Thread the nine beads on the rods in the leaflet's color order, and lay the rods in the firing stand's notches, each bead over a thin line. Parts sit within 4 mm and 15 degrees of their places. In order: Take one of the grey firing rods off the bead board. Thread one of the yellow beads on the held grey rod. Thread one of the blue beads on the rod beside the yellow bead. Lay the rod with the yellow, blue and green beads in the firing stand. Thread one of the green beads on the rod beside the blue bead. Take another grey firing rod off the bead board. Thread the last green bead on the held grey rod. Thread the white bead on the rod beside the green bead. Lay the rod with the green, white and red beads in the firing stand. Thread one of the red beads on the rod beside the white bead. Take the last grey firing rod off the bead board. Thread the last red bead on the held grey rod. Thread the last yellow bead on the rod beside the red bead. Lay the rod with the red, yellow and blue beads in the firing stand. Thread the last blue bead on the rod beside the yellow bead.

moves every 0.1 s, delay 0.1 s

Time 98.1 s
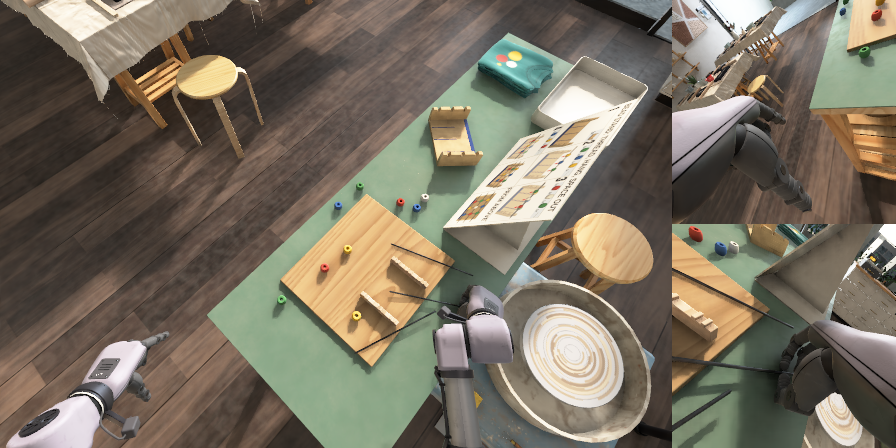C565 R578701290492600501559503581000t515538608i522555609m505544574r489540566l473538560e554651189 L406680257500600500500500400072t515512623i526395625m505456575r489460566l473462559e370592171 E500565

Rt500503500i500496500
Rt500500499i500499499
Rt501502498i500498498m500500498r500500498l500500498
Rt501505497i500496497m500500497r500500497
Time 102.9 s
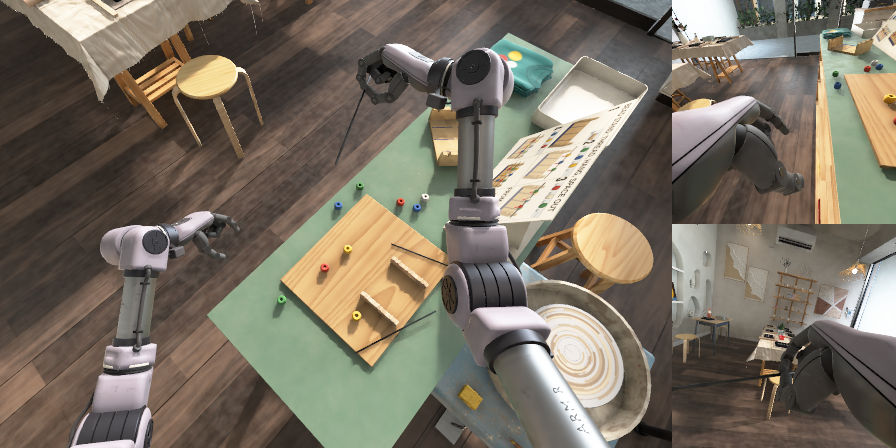C565 R513612377435575510455451575000t514540607i521551609m505544566r488542559l473539553e552613278 L433683327545588489476500403040t515491624i524416626m505456575r489460567l473463560e416644229 E500565

hold
B500498500
B500491502
B501481505
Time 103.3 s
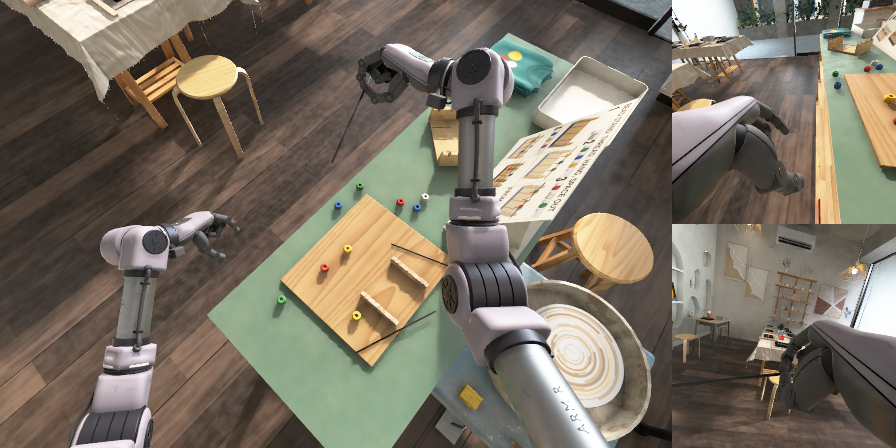C565 R513612377435575510455451575000t515540608i521551609m505544567r488542559l473539554e552613278 L433683327545589489476500403040t515491624i524416626m505456575r489460567l473463560e416644229 E500565

B501470508
B502460511
L502500500 B502451514
B503443516
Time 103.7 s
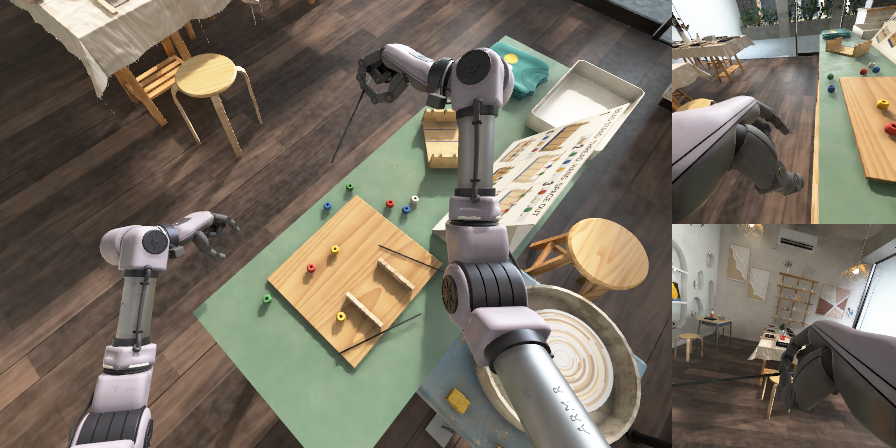C565 R520613373435575510455451574000t515540608i521552609m505544567r488542559l473539554e559614275 L440684323545588489476500403040t515491624i524416626m505456575r489460567l473463560e424645225 E500565

B503438517
B503433518
B503430519
B504430519
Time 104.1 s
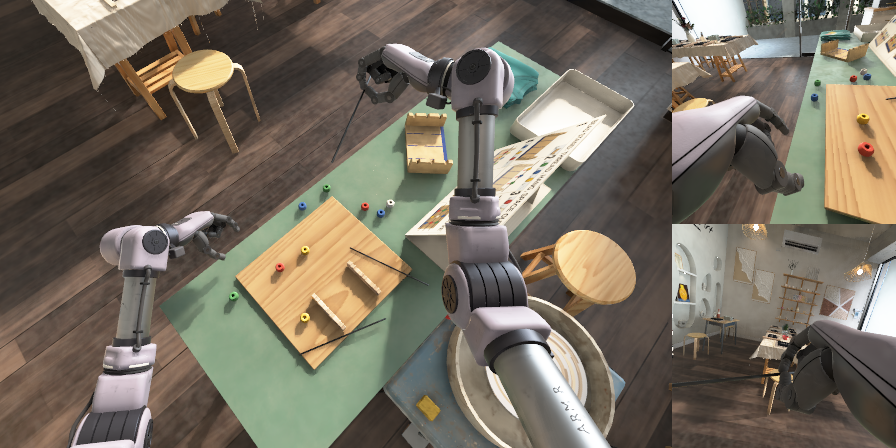C564 R519613377435575509454451574000t515540608i521552609m505544567r488542559l473539554e559614279 L440685326546588489477500403040t515491624i524416626m505456575r489460567l473463560e424645227 E500565

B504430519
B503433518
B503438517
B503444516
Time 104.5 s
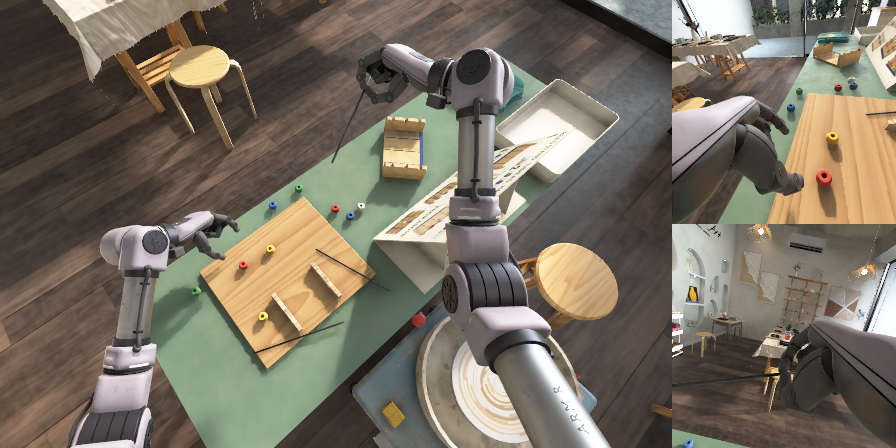C564 R515613378435575511456451575000t515540608i521552609m505544567r488542559l473539554e550614279 L434684329545588488475500403040t515491624i524416626m505456575r489460567l473463560e413645231 E500565

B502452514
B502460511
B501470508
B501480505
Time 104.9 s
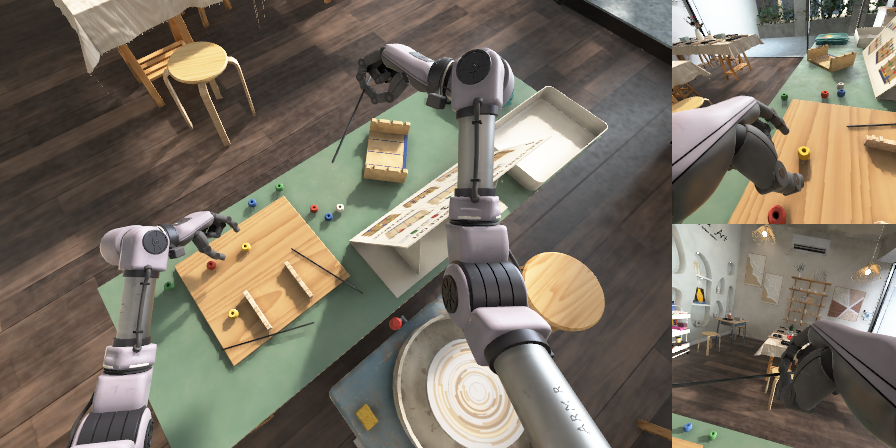C565 R516614377435575510455451575000t515540608i521552609m505544567r488542559l473539554e553614278 L436685327545588489476500403040t515491624i524416626m505456575r489460567l473463560e417646229 E500565

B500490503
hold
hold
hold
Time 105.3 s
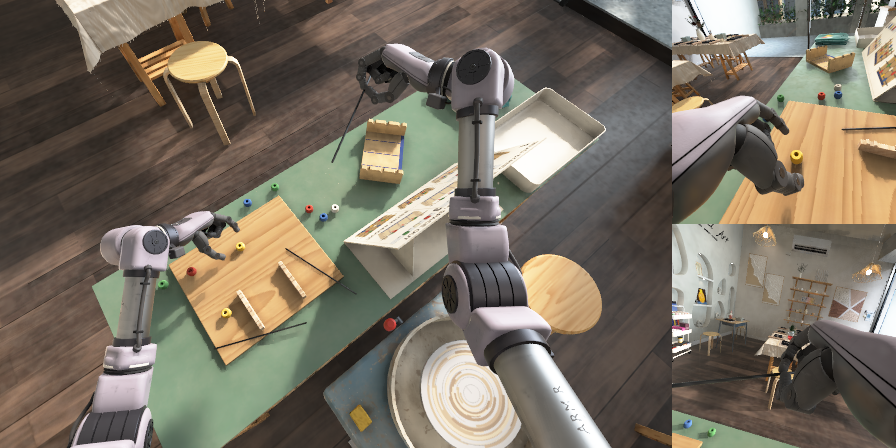C564 R514613377435575510455451575000t515540608i521552609m505544567r488542559l473539554e552613279 L433684327545589489476500403040t515491624i524416626m505456575r489460567l473463560e416645230 E500565

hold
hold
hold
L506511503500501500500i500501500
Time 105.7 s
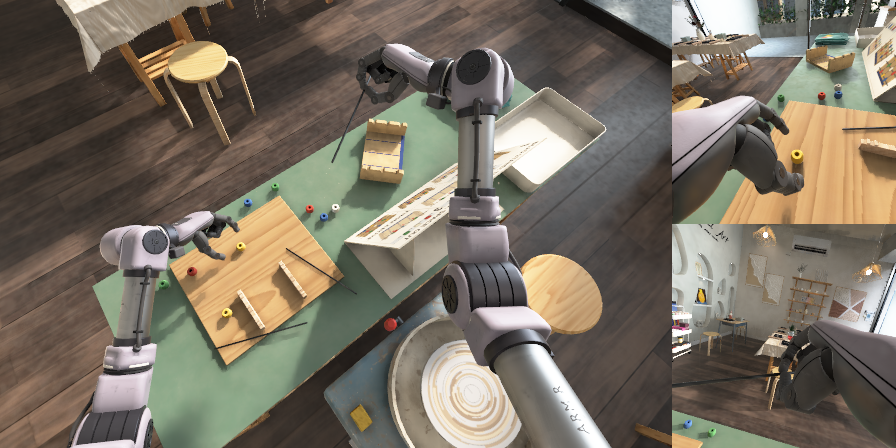C564 R514613377435575510455451575000t515540608i521552609m505544567r488542559l473539554e552613279 L433684327545588489476500403040t515491624i524416626m505456575r489460567l473463560e416645230 E500565

L512522506t500496500i500505500
L512526505500501500500t500493500i499508500
L506521502t500490500i499510500
L501513500t500490500i499511500
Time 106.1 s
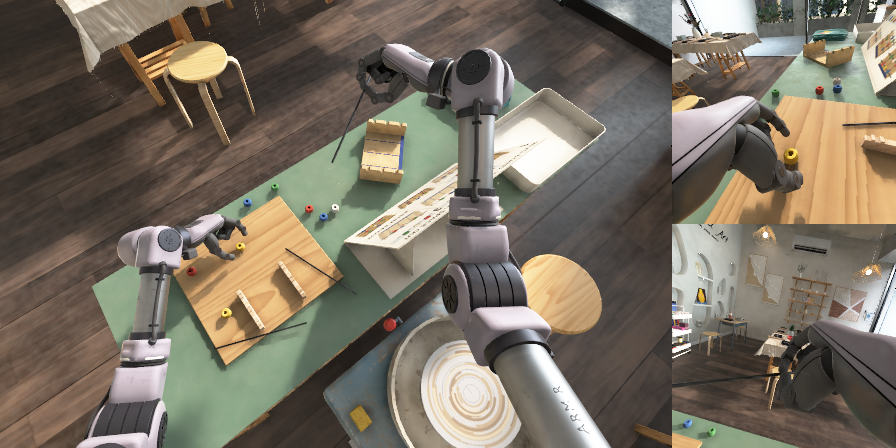C564 R514613377435575510455451575000t515540608i521552609m505544567r488542559l473539554e552613279 L437693329545588488474500403030t515485624i523424626m505456575r489460567l473463560e422646232 E500565

L499505500500500500500t500491500i499511500
Lt500492500i499511500
Lt500491500i499511500
Lt500490500i500506500
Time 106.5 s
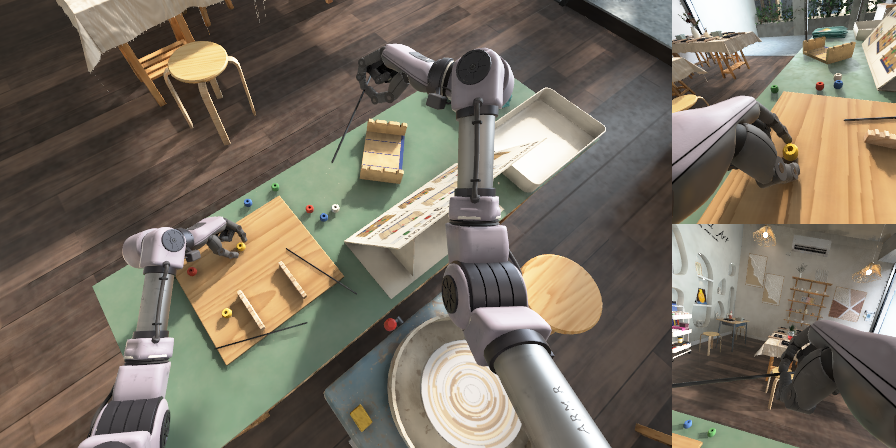C564 R514613377435575510455451575000t515540608i521552609m505544567r488542559l473539554e552614279 L437694329545588488474500403014t515475624i522437626m505456575r489460567l473463560e422646233 E500565

Lt499489500i499506500
Lt500499499i500504498m500500499r500500499l500500499
Lt500497498i499510497m500500497r500500498l500500498
Lt501493497i499514495r500500497l500500497
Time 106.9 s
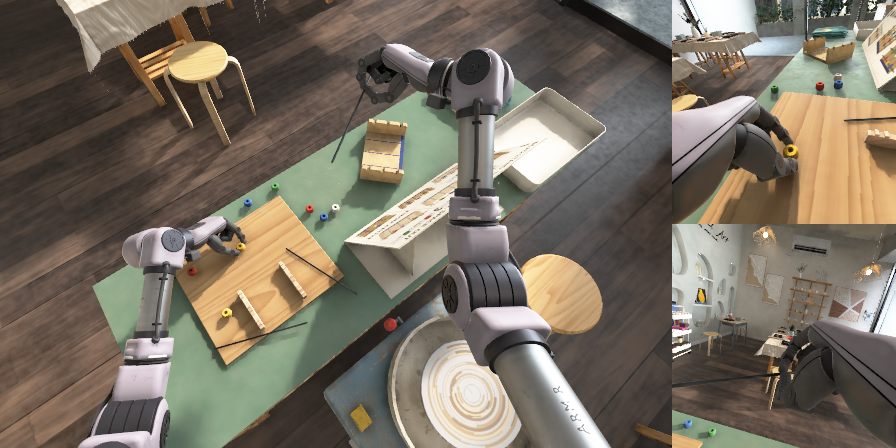C564 R514613377435575510455451575000t515540608i521552609m505544567r488542559l473539554e552614279 L437694329545588488474500403009t515472624i522441625m505456574r489460566l473462559e422646233 E500565

Lt501493498i499508497m500500497r500500497
Lt501495499i500503499m500500497r500500497l500500497
Lm500500497r500500497
L501498500t501496499m500500497r500500497l500500498
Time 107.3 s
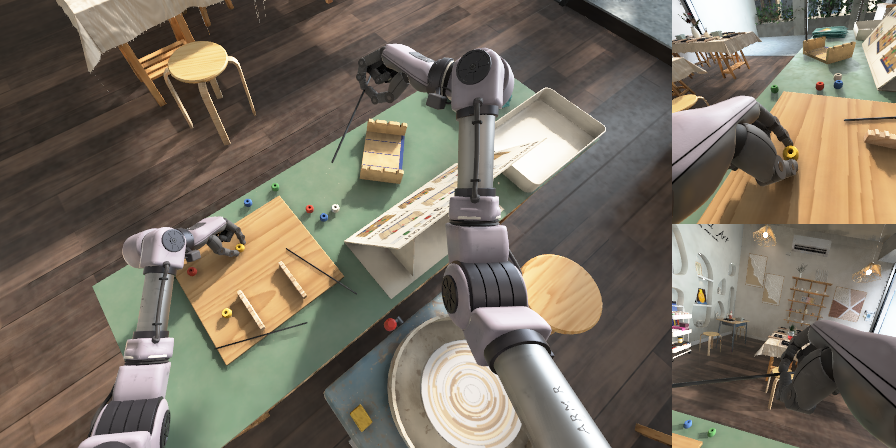C564 R514613377435575510455451575000t515540608i521552609m505544567r488542559l473539554e552613279 L437695329545588488474500403009t515473624i521441625m505456570r489460562l473462556e422646233 E500565

R500500500499500500500 L503486501501501499500m500500497r500499498l500499498
R500500500498500501500 L506472502503502499500
R500500500498500501500 L515468503507505496500
R500500500 L527470503512509494500
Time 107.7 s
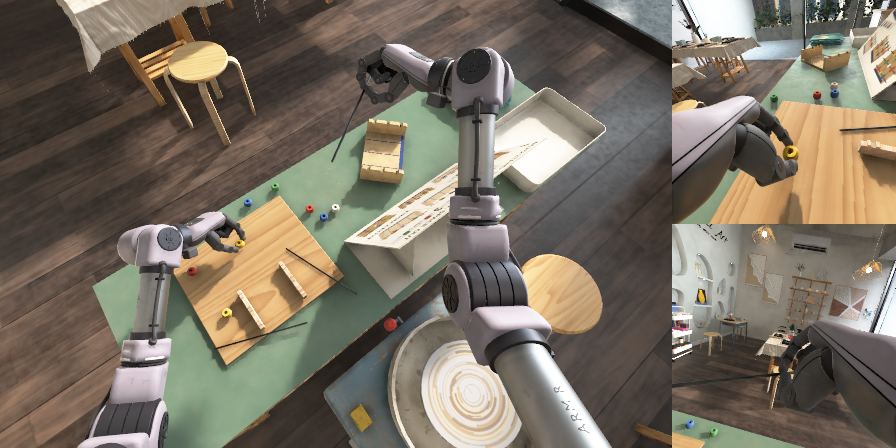C564 R514613377434575509456452576000t515540608i521552609m505544567r488542559l473539554e552613279 L439687330546588490472503404009t515473624i521441625m505456567r488459560l473462554e421646232 E500565

L533475502515511493500t501495499i499505498r500499499
L533477502515510492500t501496499i500504498l500499500
L531478502516509491500t501495499i499505498m500500499
L530478502516508491500t501493498i499506498r500500499l500499499
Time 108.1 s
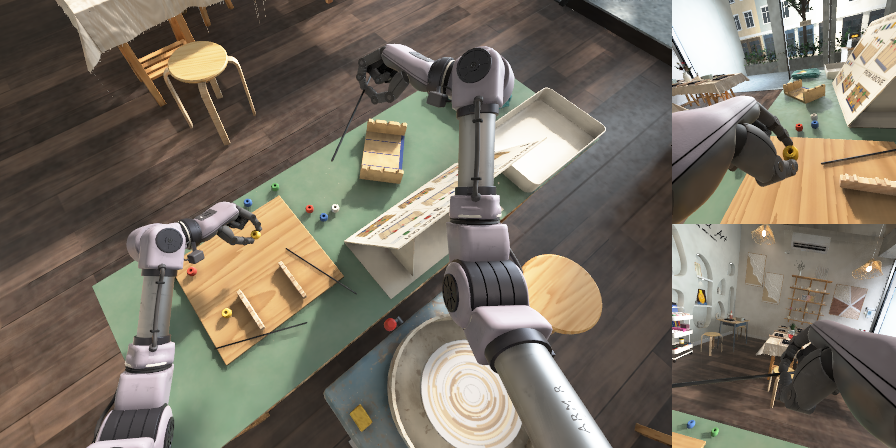C564 R514613377434575509456452576000t515540608i521552609m505544567r488542559l473539554e552613279 L454675331555583502459529414009t515473624i521441625m505456567r488458559l473461554e424647230 E500565

L529478501517507492500t501492498i499507498m500499498r500500498
L529477501517507492500t501491498i499508497m500499498l500499498
L528476500517506492500t502491498i499510497m500499498r500499498
L526474500517505491500t502490498m500500498
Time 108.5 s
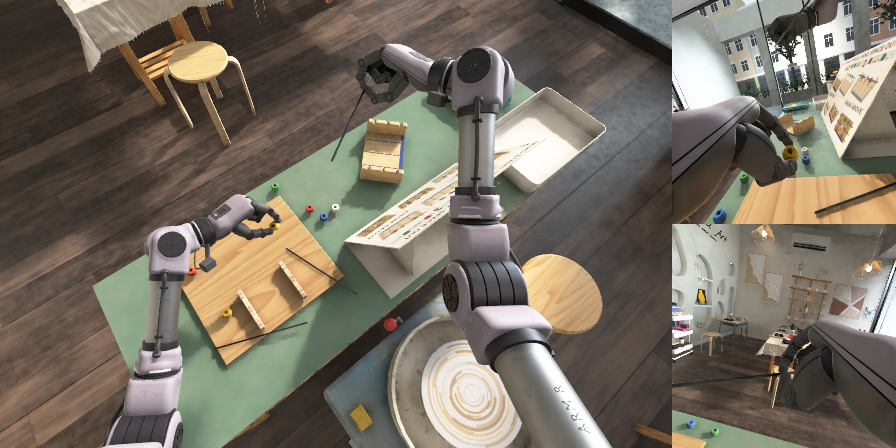C564 R514613377434575509456452576000t515540608i521552609m505544567r488542559l473539554e552613279 L465666332564576514456551426009t514472624i521441625m505455565r488458557l472460552e427648229 E500565

L525474499517503491500i499510497l500500499
L524472499518502491500r500500499
L523470498518502491500
L521469498518501491500
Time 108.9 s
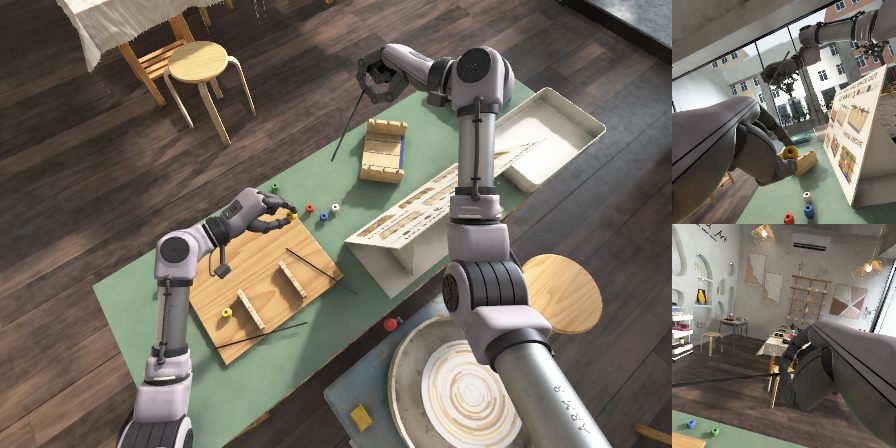C564 R514613377434575509456452576000t515540608i521552609m505544567r488542559l473539554e552613279 L476654332573562529460573444008t515472624i521442625m505455563r488457556l472460551e431649226 E500565

L519468497518499491500
L518467496518498490500
L516466496517497490500
L513465496516496490500
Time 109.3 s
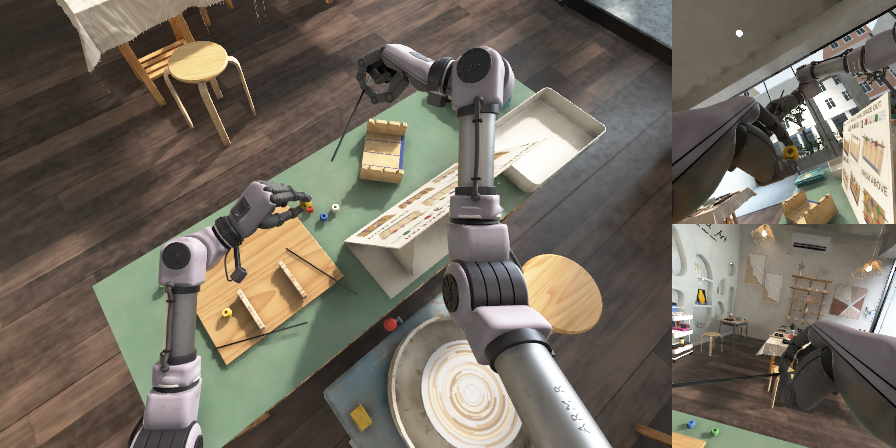C564 R514613377434575509456452576000t515540608i521552609m505544567r488542559l473539554e552613279 L484640331580542544472589465008t515472624i521442625m505455563r488457556l472460551e435650224 E500565

L511463495516495490500t503491498i499509497
L510463494516494490500t503490498
L507464494515493489500i499510496
L505464494514492489500t502489497
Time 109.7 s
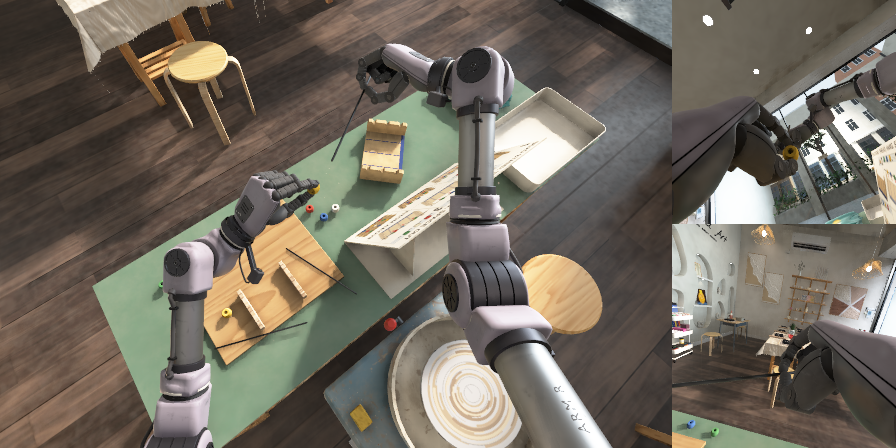C564 R514613377434575509456452576000t515540608i521552609m505544567r488542559l473539554e552613279 L489621330579516559489599488008t515472624i521442625m505455563r488457556l472460551e440651221 E500565

L503470495512493491500
L501479496508495494500t502491498i499508497
L500489498504497496500t502492498
L500496499t502496499i500504499m500500501r500500501
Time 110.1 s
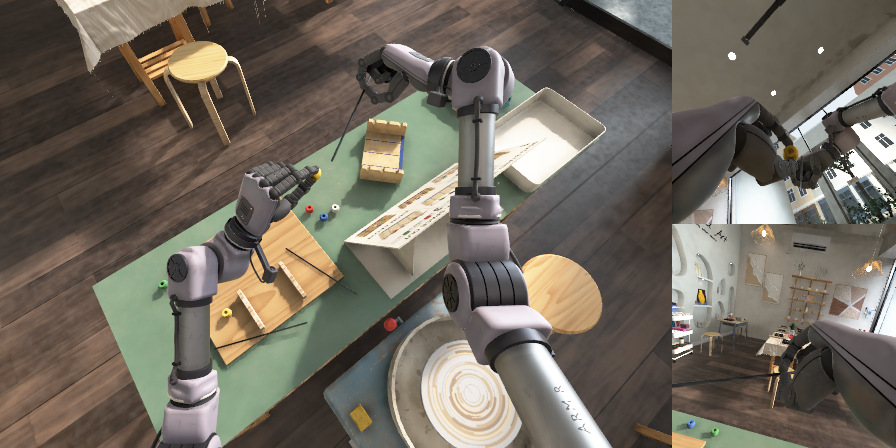C564 R514613377434575509456452576000t515540608i521552609m505544567r488542559l473539554e552613279 L490611328575501566499600499009t515472624i521442625m505455563r488457556l472460551e443652220 E500565

Lm500500502r500501502l500501501
Lm500500503r500501503l500501502
hold
hold
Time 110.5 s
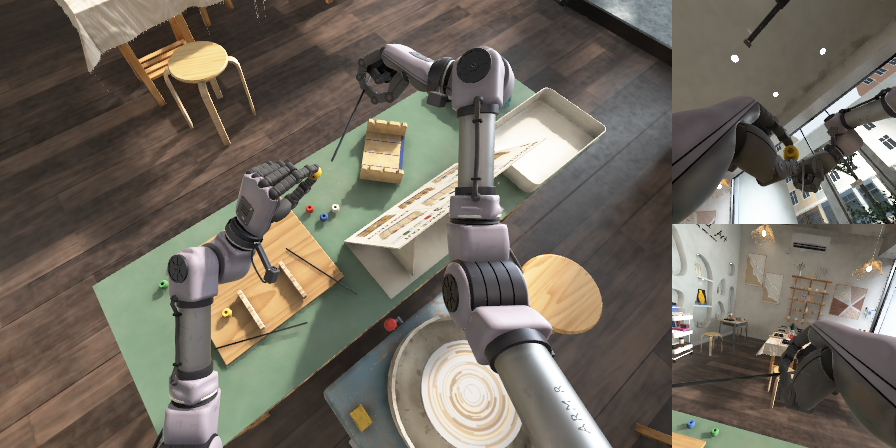C564 R514613377434575509456452576000t515540608i521552609m505544567r488542559l473539554e552613279 L490611328575500566500600500009t516472624i522441626m505455565r488458558l472461552e443652220 E500565

hold
R499499500
hold
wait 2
L510500502501502500500
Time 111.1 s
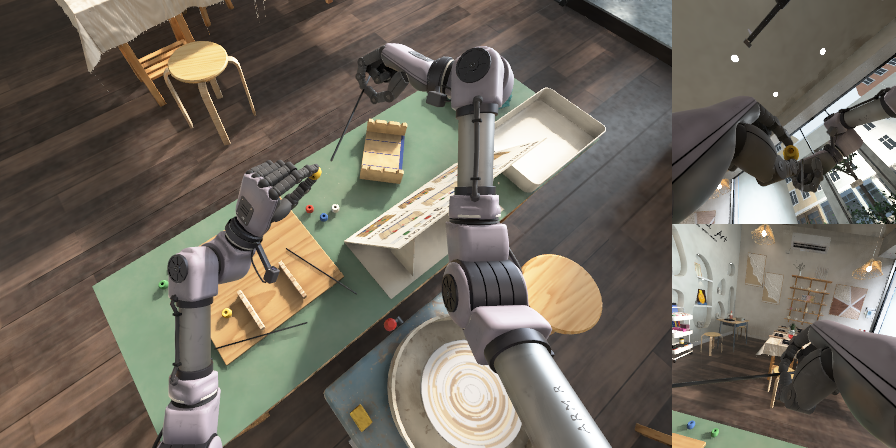C564 R514613377434575509456452576000t515540608i521552609m505544567r488542559l473539554e552613279 L490611328575500566500600500009t516472624i522441626m505455566r488458559l472461553e443652220 E500565

L518500504501503500500
L517499508t500496499m500501501r500500501l500500501
L510500511
L505500512
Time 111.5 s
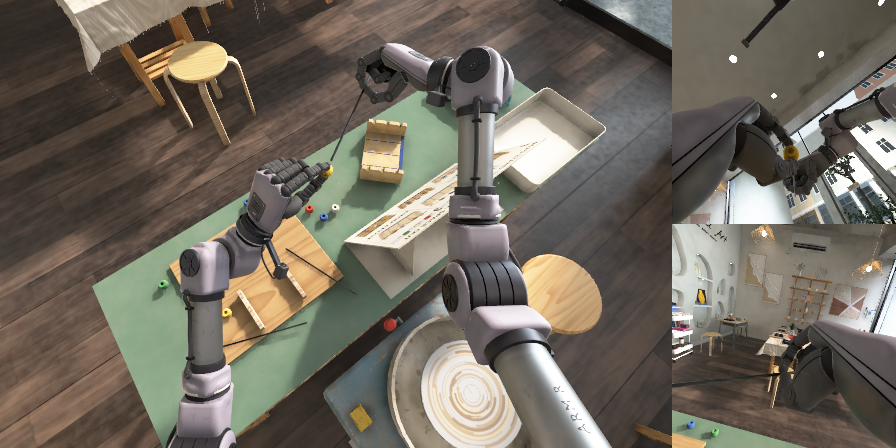C564 R514613377434575509456452576000t515540608i521552609m505544567r488542559l473539554e552613279 L496611330576499564500600501009t516473624i521441626m505456566r488458559l473461553e450651224 E500565

L504500513
L504499513
L504500511
L503500507
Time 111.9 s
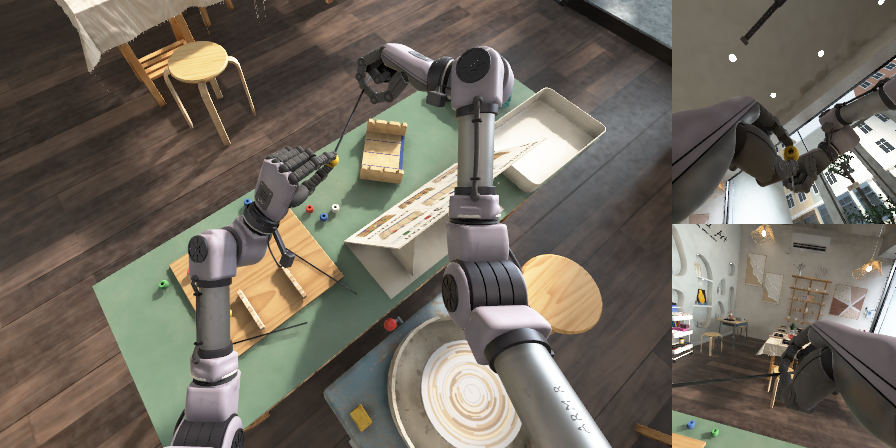C564 R514613377434575509456452576000t515540608i521552609m505544567r488542559l473539554e552613279 L497611336577500564500600501009t515473624i521441626m505456567r488458560l473461554e451650229 E500565

hold
hold
hold
hold
L504500512
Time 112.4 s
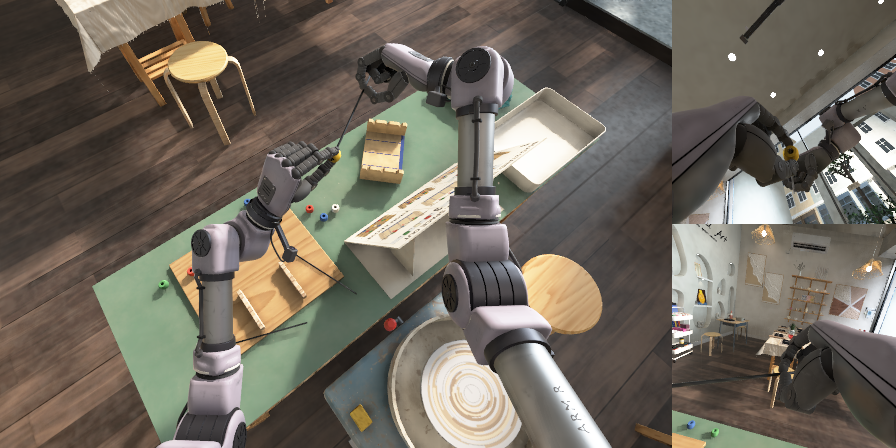C564 R514613377434575509456452576000t515540608i521552609m505544567r488542559l473539554e552613279 L498611337576500564500600500009t515473624i521441626m505456567r488458560l473461554e452650229 E500565

L509500524
L512499533
L513499534t501495499i500505498
L513500535t501493499i500506498m500500499r500500499
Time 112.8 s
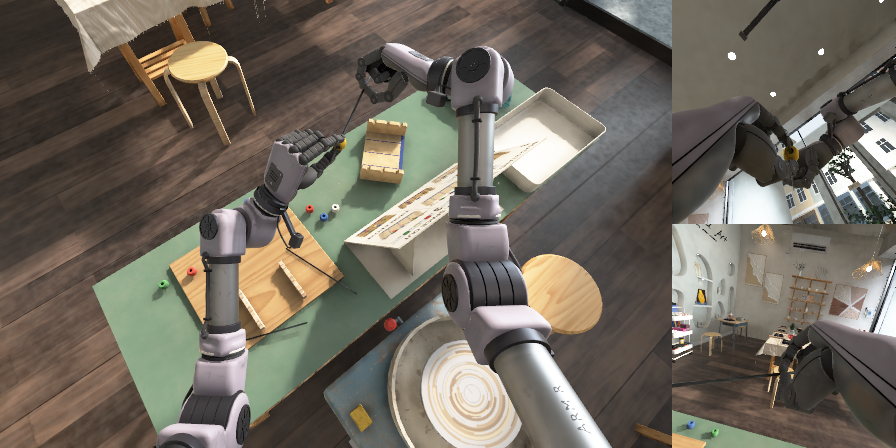C564 R514612377434575509456452576000t515540608i521552609m505544567r488542559l473539554e552613279 L502611347577499564500600501009t515473624i521441626m505456567r488458560l473461554e454645241 E500565

L513500535t501492499i500507498m500499498r500500498l500500499
L512499536t501491498i499508497r500499498l500499498
L512499535499500501500t501493498m500499498r500499498
L511500530t501492498m500500498l500499498
